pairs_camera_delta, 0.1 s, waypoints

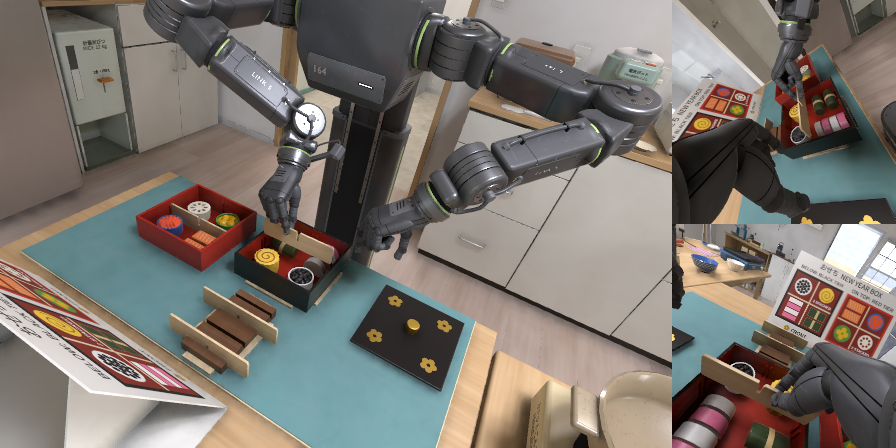R -91 7 740, 6 91 41, -53 37 -76, 0, tips 12 33 105, 14 45 106, 6 37 56, -8 35 49, -18 34 45. L 72 45 660, -17 79 59, 98 17 4, 37, tips 13 -5 105, 12 -73 105, 5 -36 62, -8 -34 55, -18 -33 50. Base. Camera 1281, 17 -79 -59

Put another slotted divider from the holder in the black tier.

R: position x=-3 y=+6 z=+5 rotation rx=-0.5 ry=+0.8 rz=-1.2 thumb thumb_x=+1 thumb_y=+8 thumb_z=-3 index index_x=+2 index_y=-9 index_z=-3 middle middle_x=+0 middle_y=+0 middle_z=+0 ring ring_x=+0 ring_y=+0 ring_z=+0 little little_x=+0 little_y=-1 little_z=+0 | L: position x=+0 y=+0 z=+0 grip=-1 thumb thumb_x=+0 thumb_y=+0 thumb_z=+0 index index_x=+0 index_y=+0 index_z=+0 middle middle_x=+0 middle_y=+0 middle_z=+0 ring ring_x=+0 ring_y=+0 ring_z=+0 little little_x=+0 little_y=+0 little_z=+0 | base forward=+0 left=+0 turn_left=+0.0
